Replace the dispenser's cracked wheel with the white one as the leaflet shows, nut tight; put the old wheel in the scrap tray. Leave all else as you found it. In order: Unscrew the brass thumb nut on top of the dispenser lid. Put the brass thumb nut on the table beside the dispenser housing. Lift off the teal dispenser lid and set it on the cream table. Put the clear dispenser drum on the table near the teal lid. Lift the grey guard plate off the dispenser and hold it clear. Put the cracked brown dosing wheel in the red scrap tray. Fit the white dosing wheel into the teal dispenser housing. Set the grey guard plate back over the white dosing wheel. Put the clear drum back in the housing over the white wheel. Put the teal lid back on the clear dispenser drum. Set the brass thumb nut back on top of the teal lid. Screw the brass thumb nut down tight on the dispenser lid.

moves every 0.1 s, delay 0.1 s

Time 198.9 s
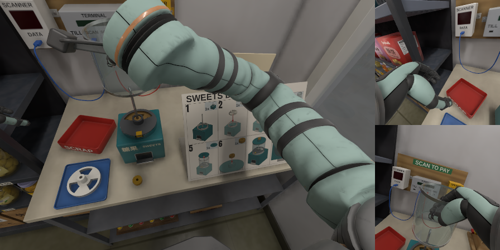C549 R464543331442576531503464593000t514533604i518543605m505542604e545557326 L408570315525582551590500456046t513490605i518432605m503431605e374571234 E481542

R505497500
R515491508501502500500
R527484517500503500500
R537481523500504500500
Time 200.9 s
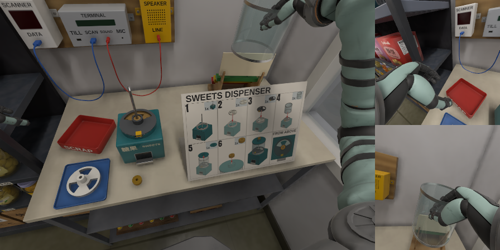C549 R552535365455576546532466588000t513533604i518543605m503542604e603571306 L408570315525582551590500456046t513490605i518432605m503431605e374571234 E481542

R551500515500506500500e504510492
R551500515500506500500e502508494
R550500514500506499500e501506496
R550503513500506499500e501506497
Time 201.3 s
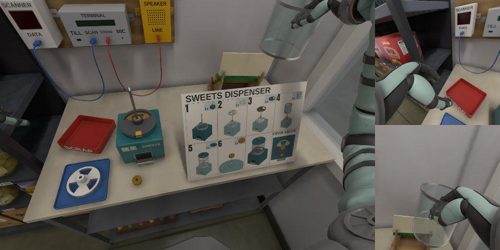C549 R575535372459577549539466586000t513533604i518543605m503542604e605575302 L408570315525582551590500456046t513490605i518432605m503431605e374571234 E481542

R550506511500507500500e501507496
R549513507500507500500e502511493
R547521501500507499500e502517489
R540530494500508499500e500525484
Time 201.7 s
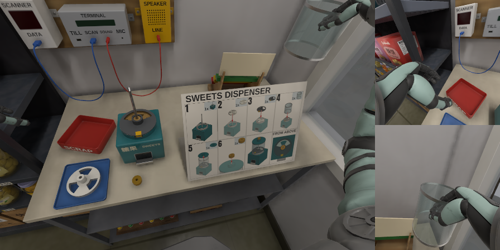C549 R597539377463577552547467582000t513533604i518543605m503542604e607578299 L408570315525582551590500456046t513490605i518432605m503431605e374571234 E481542

R532537488500508500500e498531480
R524542482500507500500i497473483e495537476
R517545478500506499500e492539472
R512546476500506499500e489538470
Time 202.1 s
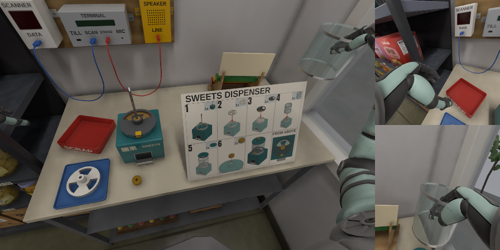C549 R613555373469577556555467576000t513533604i518543605m503542604e606591290 L408570315525582551590500456046t513490605i518432605m503431605e373571234 E481542

R509547475499506500500e486537468
R508547474499505500500e483535467
R508546474499505500500
R508546474500506500500
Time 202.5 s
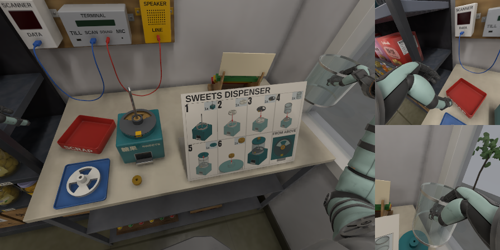C549 R618576362474577558561467572000t513533604i518543605m503542604e601607276 L408570315525582551590500456046t513490605i518432605m503431605e373571234 E481542

R506544474500507499500
R504541474499505499500
R501538475499503500500
R496532477500503500500e475515473
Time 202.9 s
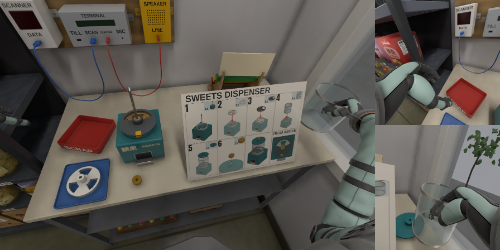C549 R621596351480578559567467566000t513533604i518543605m503542604e591619260 L408570315525582551590500456046t513490605i518432605m503431605e374571234 E481542

R493525479500503500500e474512478
R493519483500503500500t503534479i497473482m501495497e480508480
R494514486e489504481
R496507492e497501488
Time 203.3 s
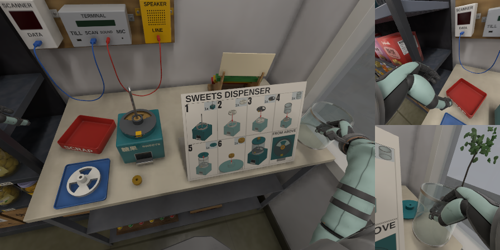C549 R619609343483578560570467563000t513533604i518543605m503543604e581624249 L408570315525582551590500456046t513490605i518432605m503431605e374571234 E481542

Re500500496
R500498499
hold
hold
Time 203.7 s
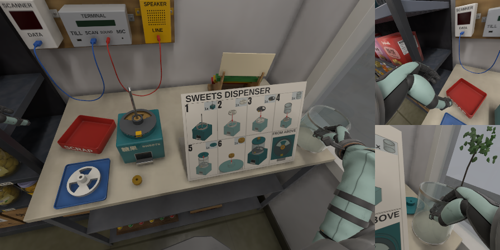C549 R618611341483578560571467563000t513533604i518543605m503543604e580624245 L408570315525582551590500456046t513490605i518432605m503431605e374571234 E481542

hold
R499497499
hold
hold
R500499499
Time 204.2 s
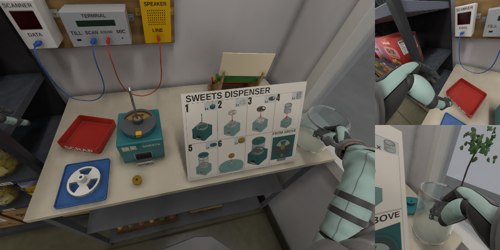C549 R618611341482578560570468563000t513533604i518543605m503543604e580624246 L408570315525582551590500456046t513490605i518432605m503431605e374571234 E481542

R500504498499501500500e501500496
R500509497e503499492
R501510497499500500500e504498491
R501509497499499500500e505497491
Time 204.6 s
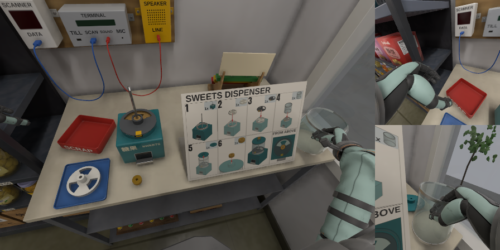C549 R618614341483579559571469563000t513533604i518543605m503543604e581624243 L408570315525582551590500456046t513490605i518432605m503431605e374571234 E481542

R501508498499500500500e506497492
R500505498499500500500e506498494
R500501498e503498497
Re501499499
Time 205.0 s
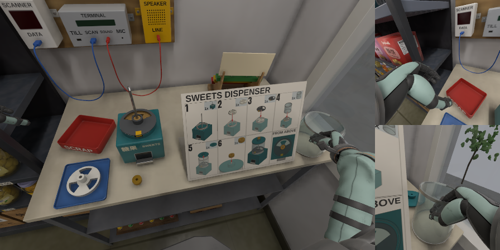C549 R618617340482580557571470564000t513533604i518543605m503543604e583623240 L408570315525582551590500456046t513490605i518432605m503431605e374571234 E481542

R500499499
hold
Rt502526486i498479487m500496498
Rt500510497i499492497m500498500
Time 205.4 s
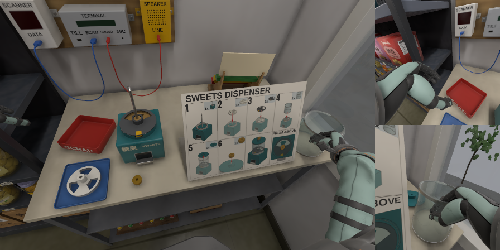C549 R619618340482580557571470564000t512533604i518543605m503544604e583623240 L408570315525582551590500456046t513490605i518432605m503431605e374571234 E481542

R500499499500500501500t500499500i500501500m500501500
Rt500499500i500501500
Rt500498499i500502499m500502499
Rt500498499i500502499m500502499
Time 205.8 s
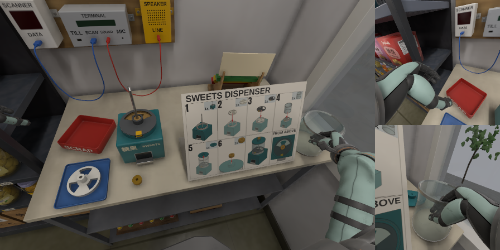C549 R618618340481580557571471564001t512531604i518545605m503545605e584623240 L408570315525582551590500456046t513490605i518432605m503431605e374571234 E481542

Rt500495500i500507500m500506500
Rt500488501i500514500m500514501
Rt500485501i500517500m500517501
Rt500482501i500518501m500518501
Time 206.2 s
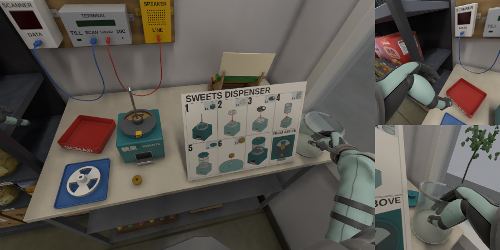C549 R618618340481580557571471564017t512524604i518554605m503554605e583623240 L408570315525582551590500456046t513490605i518432605m503431605e374571234 E481542

Rt500482500i500518500m500518500
Rt500486500i500513500m500513500
hold
hold
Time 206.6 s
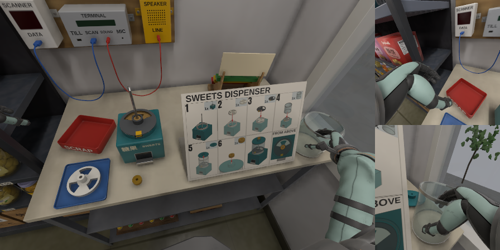C549 R618618340481580557571471564056t512505605i518574605m503574605e583623240 L408570315525582551590500456046t513490605i518432605m503431605e374571234 E481542

hold
hold
R500497499
R500487499
R499475500
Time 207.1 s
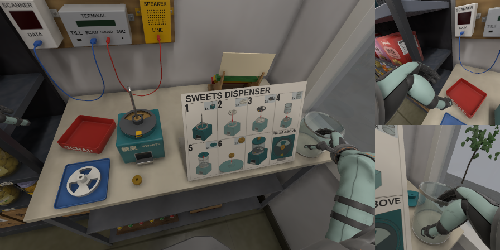C549 R618617340481580557571471564060t512503604i518575605m503575605e584623240 L408570315525582551590500456046t513490605i518432605m503431605e374571234 E481542

R497463502500499500500
R492455505499498500500
R484453508498496500500
R476454511498494501500
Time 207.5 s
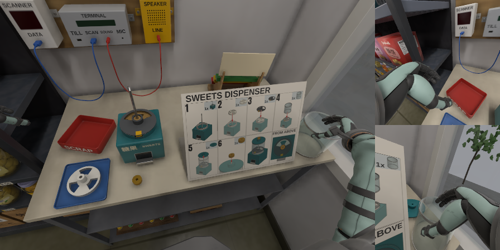C549 R616601342480581556570472566060t512503604i518575605m503575605e591620246 L408570315525582551590500456046t513490605i518432605m503431605e374571234 E481542

R469457511498493501500
R465460510498492501500
R462462508498492502500
R460465507498493502500e517476535
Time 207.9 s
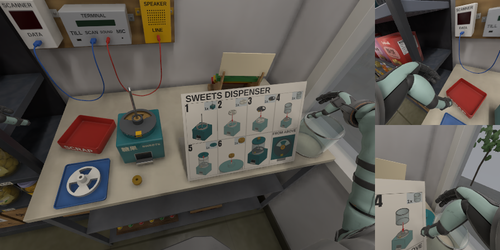C549 R601583347474582550563475574060t512503604i518575605m503575605e602612259 L408570315525582551590500456046t513490605i518432605m503431605e374571234 E481542

R457468506498493501500e514474535
R455471505498493501500e514470533
R453474504498493502500e513467532
R451477503498492502500e510465532
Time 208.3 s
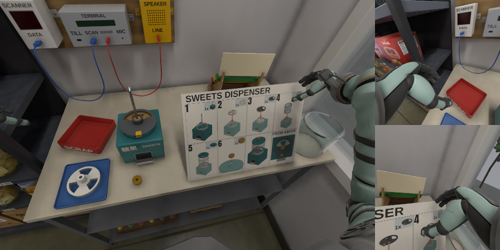C549 R582570350468584545555478580060t512503604i518575605m503575605e609600274 L408570315525582551590500456046t513490605i518432605m503431605e374571234 E481542

R450479503497492502500e507463533
R449482502497492502500e502463533
R448485501498493502500e497465532
R448488501498493502500e490467533
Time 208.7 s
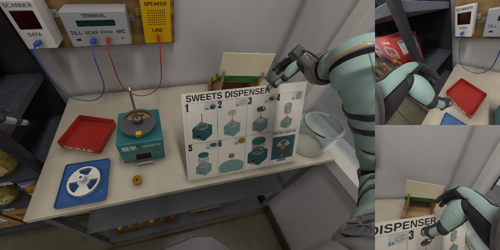C549 R560562351462585537547483587060t512503604i518575605m503575605e613583288 L408570315525582551590500456046t513490605i518432605m503431605e374571234 E481542

R447490500498492502500e484472533
R446493499498492502500e477478533
R446496499497492502500e470486533
R446499499497492502500e465494532
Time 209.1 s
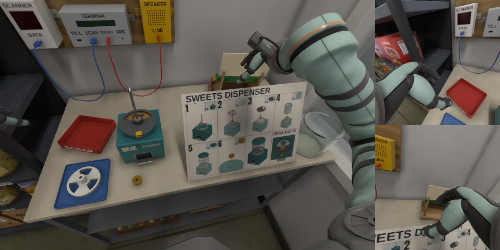C549 R537559351458585531538486591060t512503604i518575605m503575605e607570303 L408571315525582551590500456046t513490605i518432605m503431605e374572234 E481542

R445503498498492503500e461501529
R445507498498492503500e458507525
R446510497497492502500e456512520
R447513496497492502500e455516515
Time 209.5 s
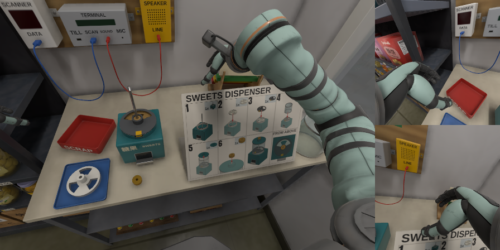C549 R514562351454586523529490595060t512503604i518575605m503575605e592568315 L408570315525582551590500456046t513490605i518432605m503431605e374571234 E481542

R449518496498492502500e457521510
R451523496498492502500e460525505
R453526496498492502500e463526500
R456529496498493503500
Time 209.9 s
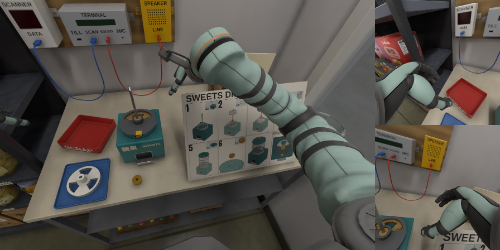C549 R492571350451586514518494598060t512503604i518575605m503575605e574575320 L408570314525582551590500456046t513490605i518432605m503431605e374571234 E481542

R461532495498493503500
R466532495498493502500
R473530496498494501500
R479528496498495502500
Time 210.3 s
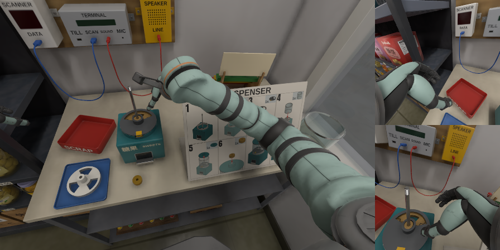C549 R476585348448585506509498600060t512503604i518575605m503575605e562585318 L408570314525582551590500456046t513490605i518432605m503431605e374571234 E481542

R484524497499496502500
R488518498499497501500
R494509498
hold
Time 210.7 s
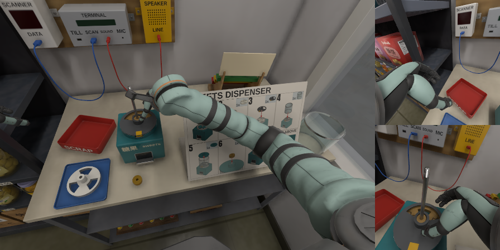C549 R469595348447585502504500600060t512503604i518575605m503575605e559590315 L408570314525582551590500456046t513490605i518432605m503431605e374571234 E481542

hold
hold
R501499499
R500500499t500503500i500496500m500497500
R496505499500499501500t500505500i500494500m500495500
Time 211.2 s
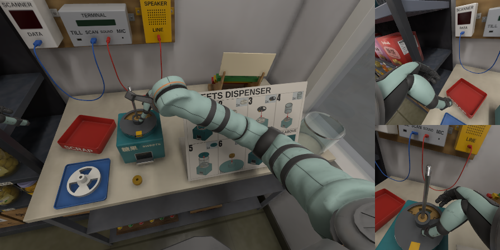C549 R469595348447585502504500600060t512503604i518575605m503575605e559591315 L408570314525582551590500456046t513490605i518432605m503431605e374571234 E481542

R492511498i500494500
R491514498t500505500i500494500m500495500
R492513499t500505500i500494500m500495500
R494510499i500495500m500495500
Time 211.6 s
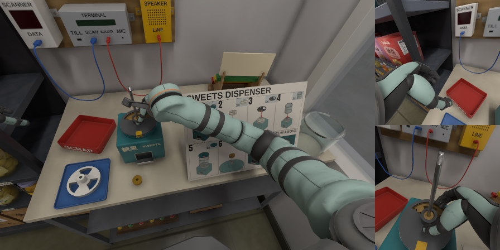C549 R465600347446584501503500600048t512508604i518568605m503570605e557593313 L408570314525582551590500456046t513490605i518432605m503431605e374571234 E481542

R496507499t500504500i500495500m500495500
Rt500504500i500495500m500495500
Rt500504500m500495500
Rt500504500i500496500m500495500
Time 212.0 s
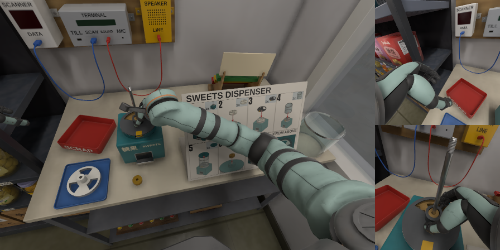C549 R464603347446584501503500600038t512512605i518562605m503564605e556594312 L408570314525582551590500456046t513490605i518432605m503431605e374571234 E481542

R501499499t500504500i500496500m500495500
Rt500504500i500496500m500495500
Rt500499500i500501500m500498500
R501498500t501508499i500496499
R501498501t501516497i500492498m500497499
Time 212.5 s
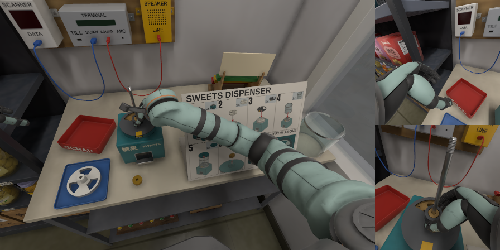C549 R464603347446584501503500600032t513514605i518559605m503559605e556594312 L408570314525582551590500456046t513490605i518432605m503431605e374571234 E481542

R501498501t502522495i499487497m500495498
Rt501520495m500494498
Rt501521494i499486496m501492497
Rt501521495
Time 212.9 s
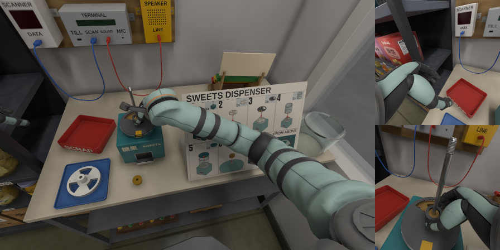C549 R464603348446584501503500600029t513517604i518558605m503559605e556594312 L408570314525582551590500456046t513490605i518432605m503431605e374571234 E481542

Rt501514497i500490498m501494499
hold
R502498500t501515497
Rm500494498
